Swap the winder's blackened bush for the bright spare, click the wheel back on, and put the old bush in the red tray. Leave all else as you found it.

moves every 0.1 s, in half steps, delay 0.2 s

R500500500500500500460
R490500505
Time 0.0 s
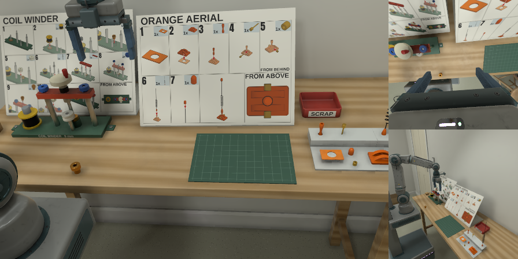C536 R444585438500600499599500488110e396507366

R472500513
R447502523
R426504533
R413508539
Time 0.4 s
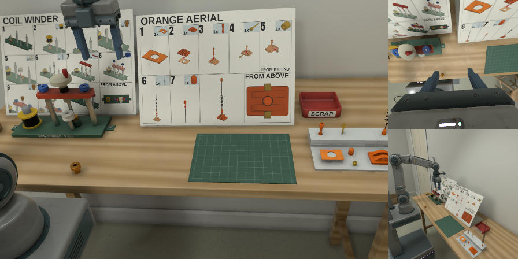C536 R438585440500600499599500488070e395507366

R408512543
R405516544
R407520545502500501500
R419530538
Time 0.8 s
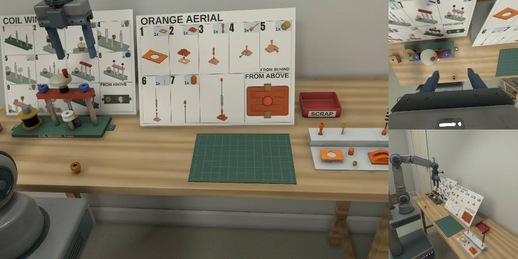C536 R418587450500600499599500488070e395507368

R437540528
R462550518
R486558507
R499556502
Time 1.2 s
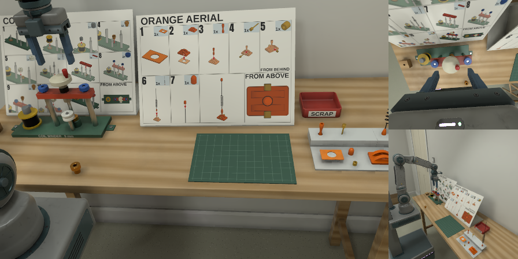C536 R404596456500600499599500488070e395508374

R500550500
R500538500
R500524500
R501512498
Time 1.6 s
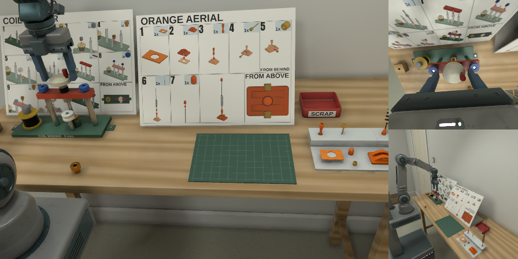C536 R404607456500600500599500488070e396508378

hold
hold
hold
R502498501
hold
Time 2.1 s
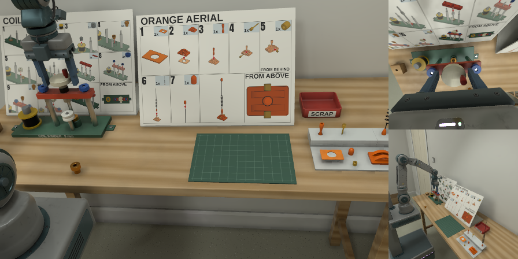C536 R404608456500600500599500488070e396508379

R503498499
hold
hold
hold
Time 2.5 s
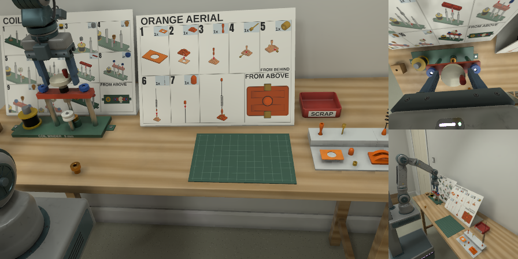C536 R405608456500600500599500488070e396508379

R500500500500500500492
hold
R500500500500500500492
hold
R500500500500500500492
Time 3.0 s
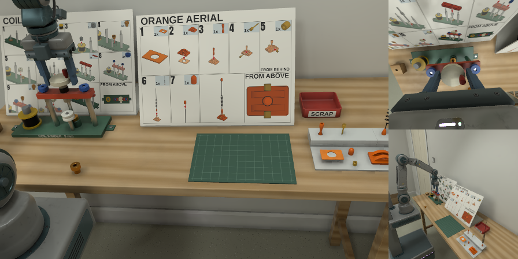C536 R405608456500600500599500488056e396508379

hold
R500500500500500500492
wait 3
R500494500500500500490
R500486500
R499478502
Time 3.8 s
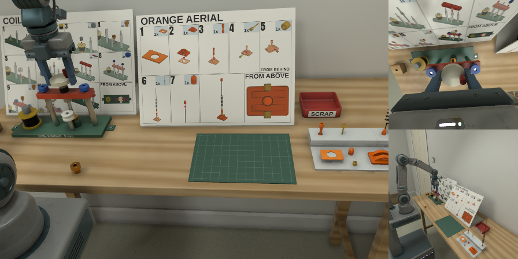C536 R404608456500600500599500488055e396508378

R500476500
R500476500
R500478500
R500486500
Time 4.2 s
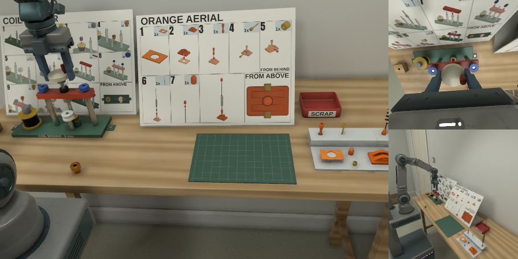C536 R404603456500600500599500488055e395508376

hold
hold
hold
R512494493
R528488487
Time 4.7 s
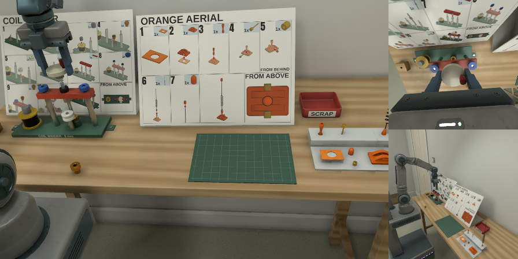C536 R404601456500600500599500488055e395508376

R551494476
R572508465
R584520461
R586528458
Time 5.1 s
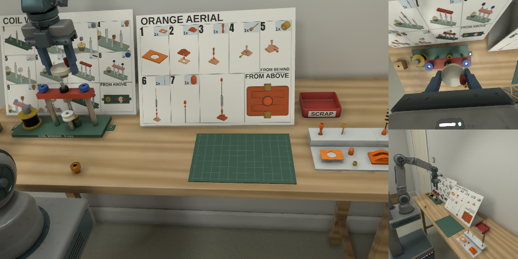C536 R412600452500600500599500488055e396507372

R584540461
R579550463
R572562465499500497500
R564570470
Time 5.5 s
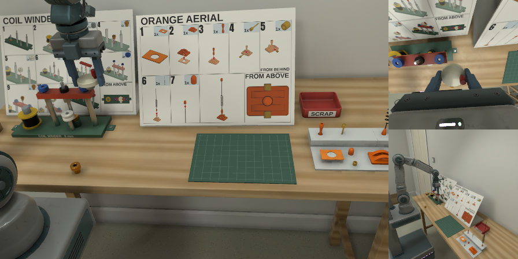C536 R431607444499600500599501488055e398508374

R554580475
R543588480
R529588488
R516582494
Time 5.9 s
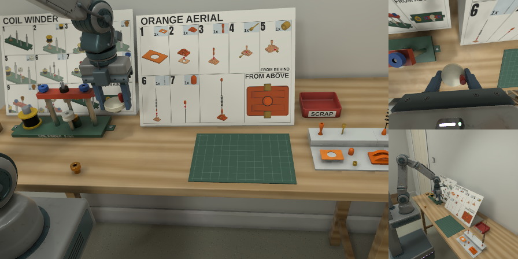C536 R444624437500600500599500488055e405510383

R508566495
R503546499
R500526500
R500514500
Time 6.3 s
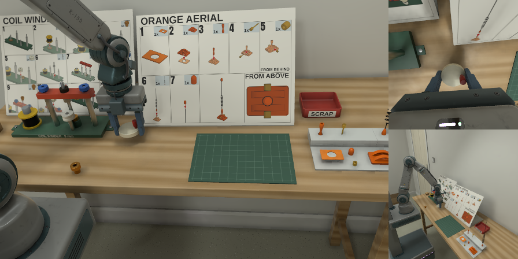C536 R447640436500600500599500488055e412513393

hold
R500504500
hold
hold
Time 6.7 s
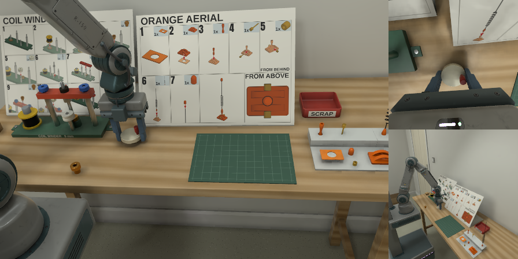C536 R447642436500600500599500488055e412514394

R500500500
hold
hold
hold
R500500500500500500513
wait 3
R500494500
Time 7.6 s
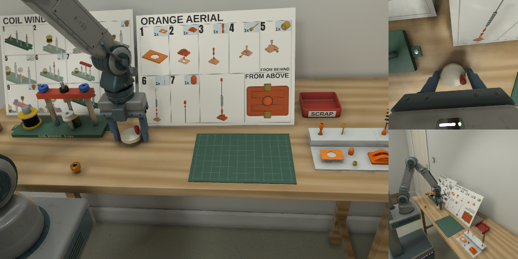C536 R447642436500600500599500488068e412514394

R500478500
R498458499
R498432499
R493414503
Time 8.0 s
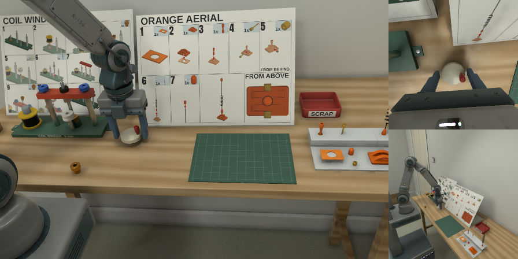C536 R447638436500600500599500488068e410512391

R480406509
R463410517
R448420526
R435432532
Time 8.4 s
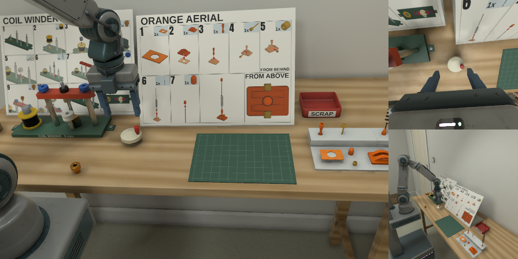C536 R443618438500600500599500488068e402508378

R425442535
R420450536
R415460540
R414468542
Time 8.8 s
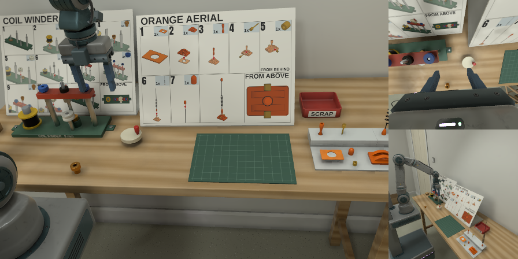C536 R427605445501600500599499488068e397507372

R416478541
R425490535
R442504527501500503500
R465510518
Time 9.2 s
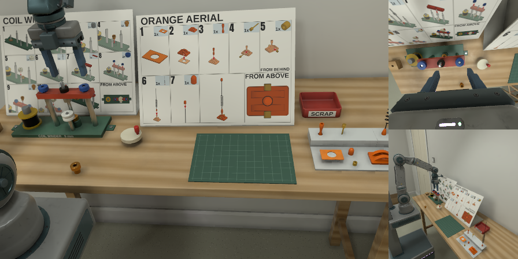C536 R409600454501600499599499488068e395508374

R485514509
R496512502
hold
hold
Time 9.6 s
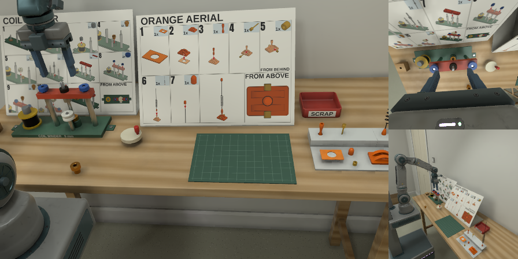C536 R404602456500600500599500488068e395508376

hold
R500516500500500500468
R500532500
R500540500
R500538500
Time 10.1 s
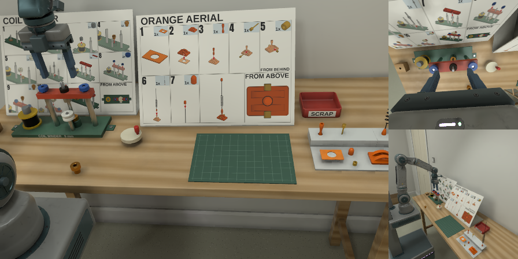C536 R404605456500600500599500488041e396508378

R500528500
R500518500
hold
R500502500
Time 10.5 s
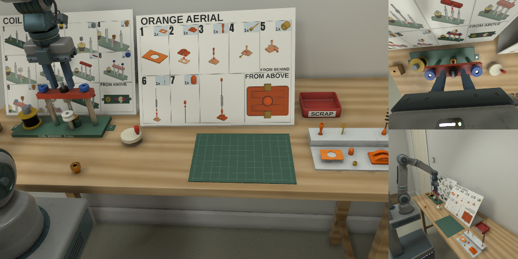C536 R404612456500600500599500488036e396509381

hold
hold
R500500500500500500492
hold
R500500500500500500492
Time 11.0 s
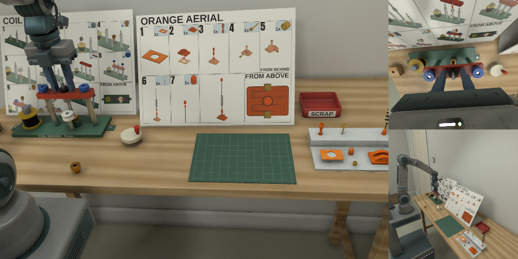C536 R404612456500600500599500488036e396509381

R500500500500500500492
R500500500500500500492
hold
R500500500500500500492
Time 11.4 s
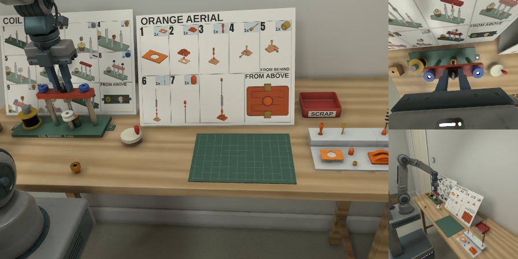C536 R404612456500600500599500488023e396509381

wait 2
R500480500500500500490
R500462500
R501448498
R504446498
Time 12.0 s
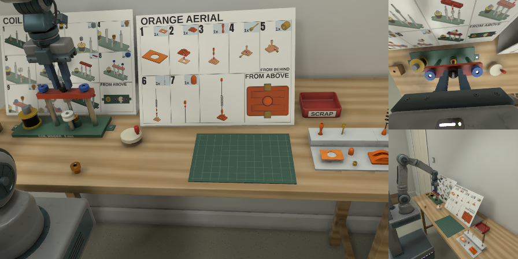C536 R404608456500600500599500488023e396508379

R515452488
R531462474
R554476454
R572488439
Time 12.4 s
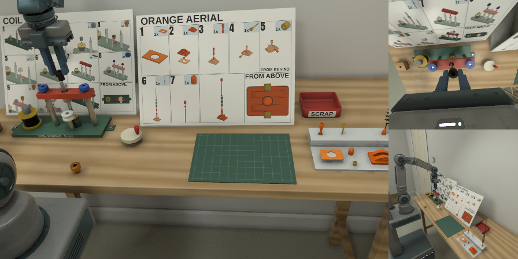C536 R408598454500600500599500488023e395507372

R581496433
R584502433
R584506433
R584510433
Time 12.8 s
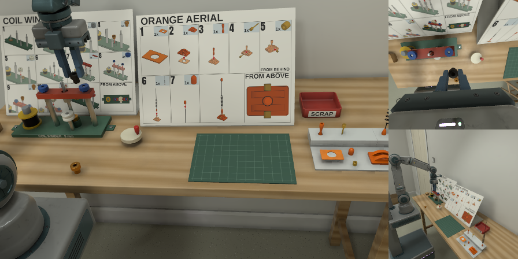C536 R424597440499600500599501488023e394507363

R584512433
R581512433499500497500
R576512437
R569514444
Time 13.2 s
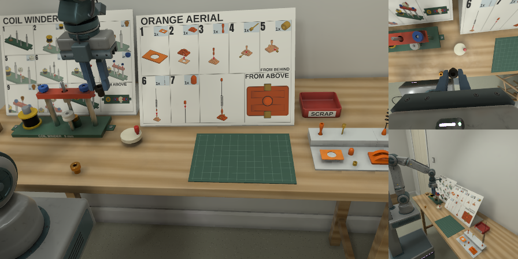C536 R442599425500600500599500488023e394507359

R553514458
R533510474
R515504488
R505500496
